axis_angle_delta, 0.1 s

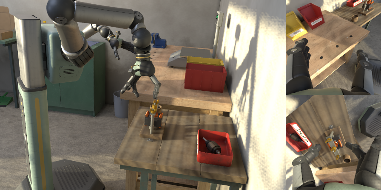R 236 -587 200, 8 -11 -99, -49 86 -14, 67, tips 0 -43 145, 23 103 129, 0 41 146, -23 103 129. L 494 77 205, 29 -83 -48, -95 -19 -25, 126, tips 0 76 145, 23 -74 147, 0 -74 147, -23 -74 147. Camera -352 -1507 621, 49 79 -36, 86 -51 5

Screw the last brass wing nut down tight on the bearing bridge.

right position: -0.8 2.2 3.7; rotation: -0.82 -0.58 0.00 8.6; gripper: 6.6; thumb: 0.0 0.1 0.0; index: 0.0 0.0 0.0; middle: 0.0 0.0 0.0; ring: 0.0 0.0 0.0
left position: 0.0 0.0 0.0; rotation: -0.29 0.04 0.96 0.1
